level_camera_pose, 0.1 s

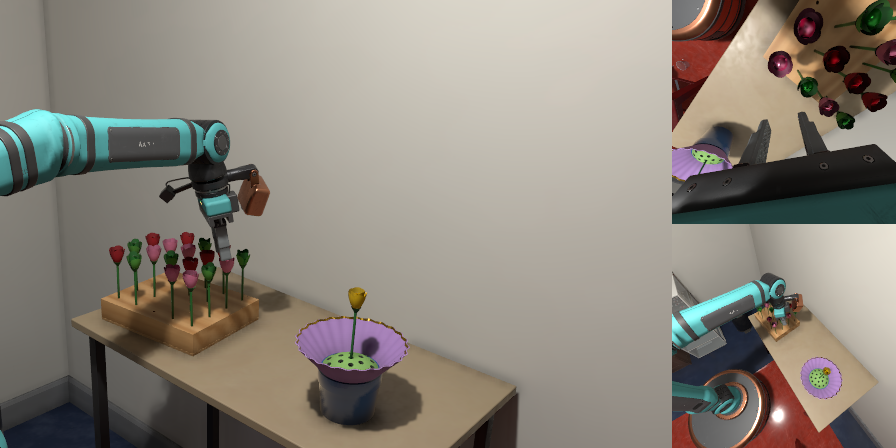R -197 518 1336, 17 98 6, -35 1 94, 39. Base. Camera 735, 2 32 95, 100 -6 0
R451629584517598506465501594039 B500500500

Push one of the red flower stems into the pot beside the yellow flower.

R437632596517598506468500595039
